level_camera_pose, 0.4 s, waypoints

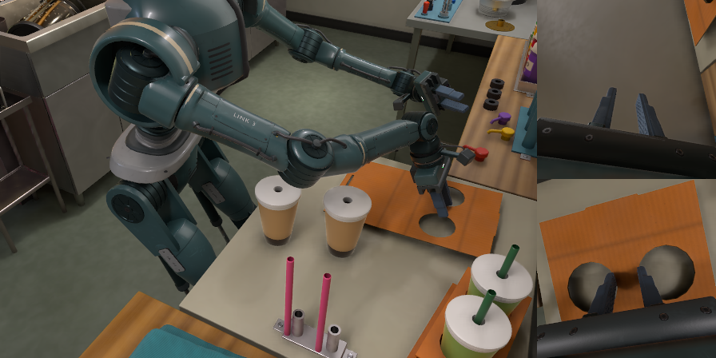R 397 719 779, 41 89 -22, -47 0 -88, 32. L 471 585 1009, 43 -22 -87, 52 85 4, 30. Base. Camera 1531, 0 63 77, 100 0 0
R599680445541589478453500412032 L618646502543478413552585504030 B500500500

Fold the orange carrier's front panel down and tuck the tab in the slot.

R605667453560578484475500403030 L618646502544478413552585505030
